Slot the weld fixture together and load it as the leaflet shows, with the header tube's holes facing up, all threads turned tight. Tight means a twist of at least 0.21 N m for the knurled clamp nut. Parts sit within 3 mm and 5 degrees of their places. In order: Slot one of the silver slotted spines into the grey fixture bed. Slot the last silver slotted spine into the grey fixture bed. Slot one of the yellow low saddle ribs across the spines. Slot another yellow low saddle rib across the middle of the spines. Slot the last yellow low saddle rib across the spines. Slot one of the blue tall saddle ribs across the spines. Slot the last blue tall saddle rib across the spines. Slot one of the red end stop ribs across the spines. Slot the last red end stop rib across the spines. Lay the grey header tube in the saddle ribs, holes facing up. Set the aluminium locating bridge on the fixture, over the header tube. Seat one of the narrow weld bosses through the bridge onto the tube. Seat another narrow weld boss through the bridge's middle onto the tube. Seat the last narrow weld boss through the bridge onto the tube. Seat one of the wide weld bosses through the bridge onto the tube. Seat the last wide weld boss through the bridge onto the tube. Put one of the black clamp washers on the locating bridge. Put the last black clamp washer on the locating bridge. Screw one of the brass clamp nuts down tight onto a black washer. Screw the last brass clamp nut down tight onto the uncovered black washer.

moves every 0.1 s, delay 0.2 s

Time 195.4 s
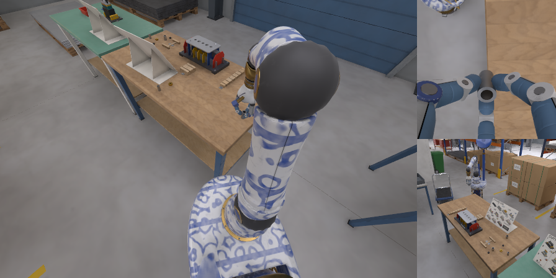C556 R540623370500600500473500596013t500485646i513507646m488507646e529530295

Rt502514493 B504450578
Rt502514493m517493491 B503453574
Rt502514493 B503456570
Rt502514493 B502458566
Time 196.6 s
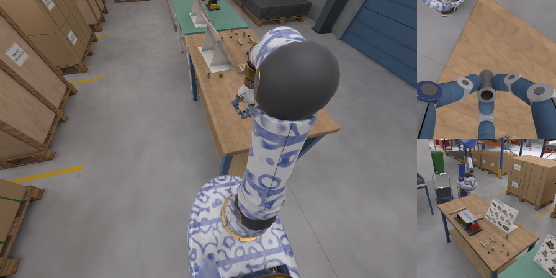C556 R540623370500600500473500596013t500485646i513508646m488507646e529530295

Rt502513493 B500495509
Rt502513493 B500498502
Rt502513493 B500496500
Rt502513493 B500491500
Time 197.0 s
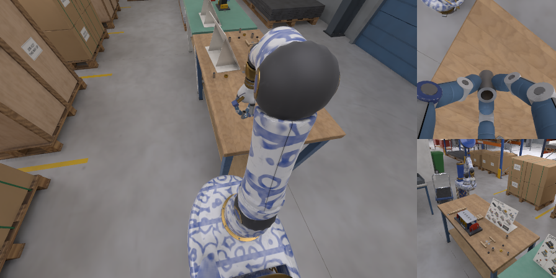C556 R540623370500600500473500596013t500485646i513508646m488507646e529530295

Rt502513493 B500487500
Rt502513493 B500483499
Rt502513493 B500478499
Rt502513493i478486484 B500473500
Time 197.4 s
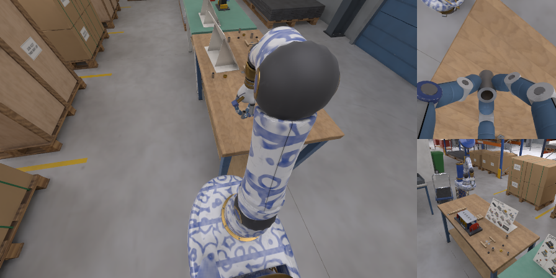C556 R540623370500600500473500596013t500485646i513508646m488507646e529530295

Rt502513493 B500469500
Rt502513493 B500465500
Rt502513493 B500461500
Rt502513493 B500457500
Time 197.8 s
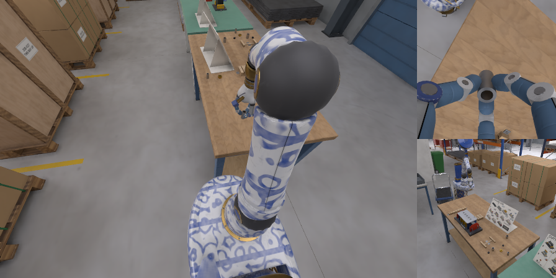C556 R540623370500600500473500596013t500485646i513507646m488507646e529530295

Rt502513493 B500453500
Rt502513493 B500450500
Rt502513493m518494490 B500448500
Rt502513494 B500445500
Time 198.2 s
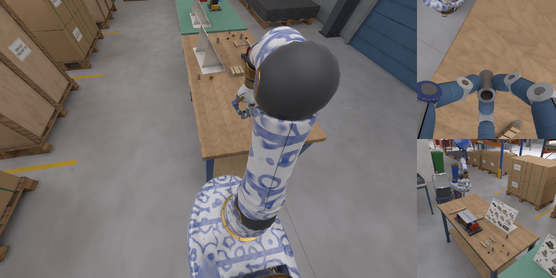C556 R540623370500600500473500596013t500485646i512507646m488507646e529530295

Rt502513494 B500443500
Rt502513494 B500441500
Rt502514493 B500439500
Rt502514493 B500437500
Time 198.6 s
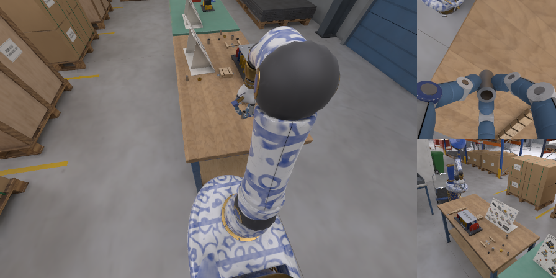C556 R540623370500600500473500596013t500485646i513507646m488507646e529530295

Rt502514493 B500436500
Rt502514493 B500436500
Rt502514493 B500436500
Rt502514493 B500435500
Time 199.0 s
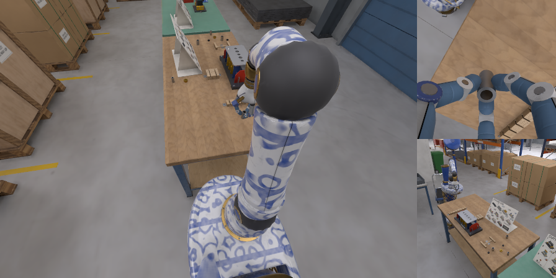C556 R540623370500600500473500596013t500485646i513507646m488507646e529530295

Rt502514493 B500435501
Rt502514493 B500436500
Rt502514493 B500438500
Rt502514493 B500439500
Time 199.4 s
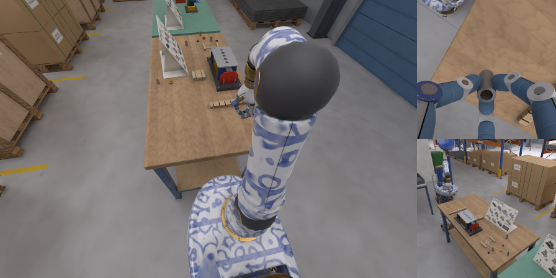C556 R540623370500600500473500596013t500485646i513507646m488507646e529530295

Rt502514493 B500441500
Rt502514493 B500442500
Rt502514493 B500445500
Rt502514493 B500447500
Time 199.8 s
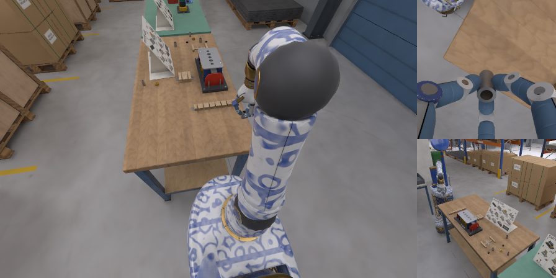C556 R540623370500600500473500596013t500485646i513507646m488507646e529530295

Rt502514493 B500451500
Rt502514493m517494491 B500454500
Rt502514493i478487485 B500457500
Rt502514494 B500460500
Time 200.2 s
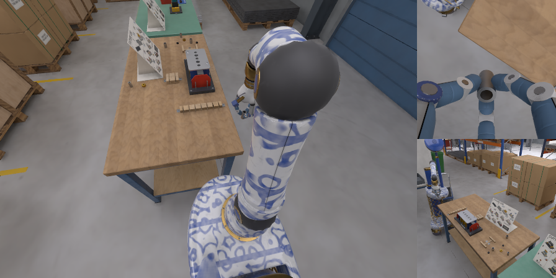C556 R540623370500600500473500596013t500485646i513507646m488507646e529530295

Rt502513493 B500465500
Rt502513493 B500469500
Rt502513493 B500473500
Rt502513493 B500477500
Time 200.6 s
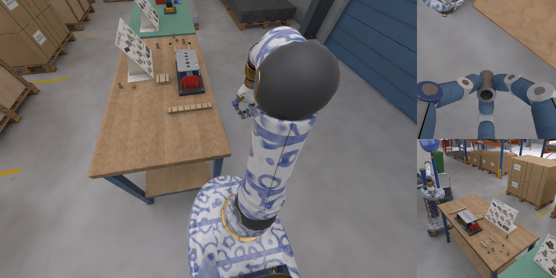C556 R540623370500600500473500596013t500485646i513507646m488507646e528530295

Rt502513493 B500482500
Rt502513494 B500486500
Rt502513494 B500491500
Rt502513494
